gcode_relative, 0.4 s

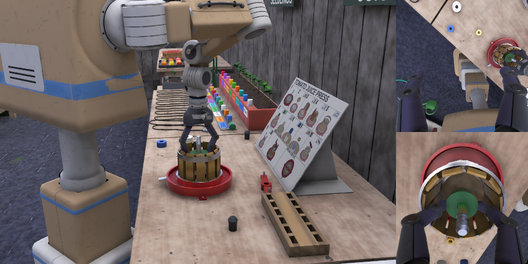R 311 -172 107, 0 0 -100, -86 51 0, 47, tips 0 -32 146, 0 31 146. L 397 105 421, 0 0 -100, 0 -100 0, 126, tips 0 75 146, 0 -74 147. Base. Camera -531 -883 533, 73 61 -31, 64 -77 -2

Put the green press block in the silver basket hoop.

T1 G91 G1 X0.0 Y0.2 Z-7.1 A0.0 B0.0 C0.0 S48.0
T1 M100 (thumb) 0.0 -16.0 3.1
T1 M100 (index) 0.0 22.9 5.1
